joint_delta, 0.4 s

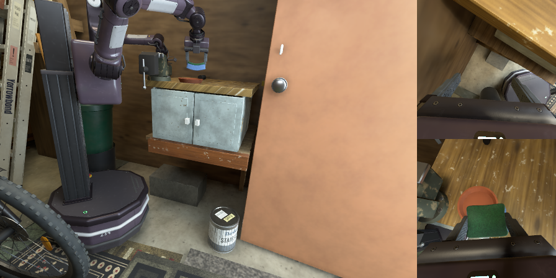R joints -8 130 34 106 -48 54 94, 496 -189 1000, 25 50 -83, 90 -44 1, 75. L joints 155 53 -143 99 -79 32 105, 508 359 866, 14 -6 -99, -34 -94 1, 110. Torso joints 459. Camera 53 -1151 982, 46 82 -34, 88 -47 7

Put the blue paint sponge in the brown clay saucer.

R458520556514546510528498 L499499501499500501500500
